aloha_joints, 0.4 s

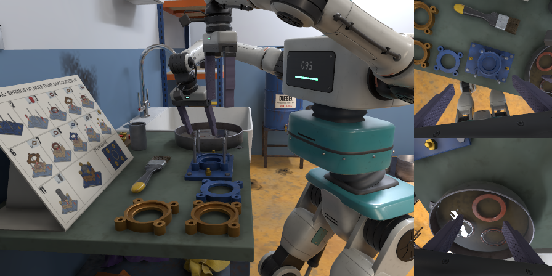R joints 115 54 -117 112 -73 102 7, 343 -321 52, -31 -25 -92, 71 -70 -5, 87. L joints 118 2 -85 84 -63 98 -95, 368 -61 204, 0 0 -100, 0 -100 0, 128. Torso joints 303. Base. Camera 648 726 331, -28 -92 -27, -95 30 -2
[2.051, 0.035, -1.488, 1.468, -1.100, 1.708, -1.656, 1.00, 2.015, 0.942, -2.048, 1.958, -1.272, 1.775, 0.127, 0.68, 0.303, 0.000, 0.000, 0.000]

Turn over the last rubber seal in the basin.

[2.049, 0.037, -1.489, 1.467, -1.100, 1.707, -1.658, 1.00, 1.982, 0.843, -2.060, 1.856, -1.255, 1.801, 0.198, 0.68, 0.303, 0.000, 0.000, 0.000]
